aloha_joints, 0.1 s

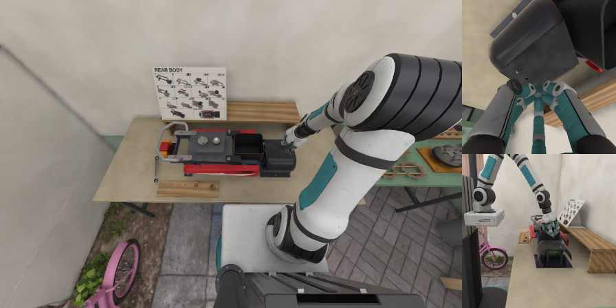R joints 19 16 128 22 18 -38, 528 -132 225, 34 0 -94, 94 -1 34, 10, tips 0 -14 144, 12 -5 146, 7 10 146, -8 10 146, -14 -5 146. Torso joints 713. Base. Head 0 57. Camera 12 186 906, 54 0 -84, 0 -100 0
[0.334, 0.287, 2.234, 0.378, 0.314, -0.665, 0.07, 0.000, -0.014, 0.144, 0.012, -0.005, 0.146, 0.007, 0.010, 0.146, -0.008, 0.010, 0.146, -0.014, -0.005, 0.146, 0.713, 0.000, 0.000, 0.000, 0.001, 0.996]

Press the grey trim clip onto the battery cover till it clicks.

[0.380, 0.373, 2.174, 0.438, 0.292, -0.769, 0.00, 0.000, -0.010, 0.142, 0.000, 0.000, 0.139, 0.001, 0.001, 0.140, -0.001, 0.001, 0.140, -0.002, -0.001, 0.140, 0.713, 0.000, 0.000, 0.000, 0.001, 0.996]
